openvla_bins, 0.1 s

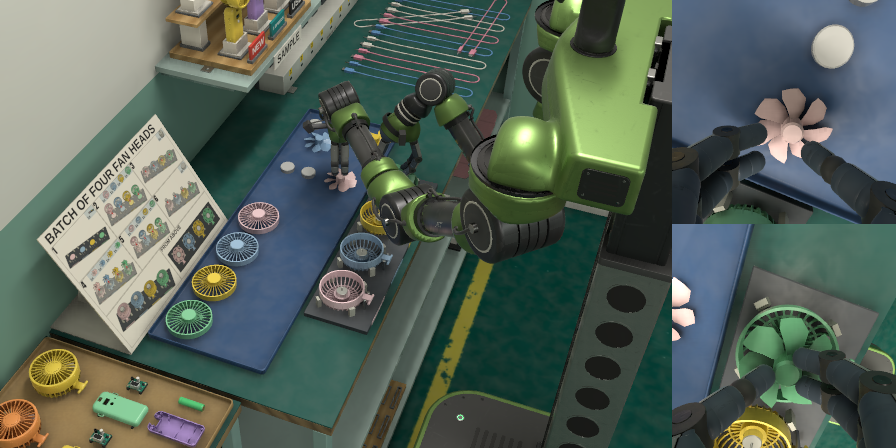R 144 -130 2002, 0 73 68, 100 -4 4, 13, tips 0 -15 145, 12 15 147, -12 15 147. L 10 -142 2043, 0 74 67, 2 -67 74, 25, tips 0 21 145, 12 -21 146, -12 -21 146. Base. Camera 1348, 0 -73 -68

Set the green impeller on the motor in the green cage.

128 128 128 128 128 128 0 128 128 128 128 128 128 128 128 128 128 128 128 129 128 130 50 128 128 128 128 128 128 128 128 128 128 128 128
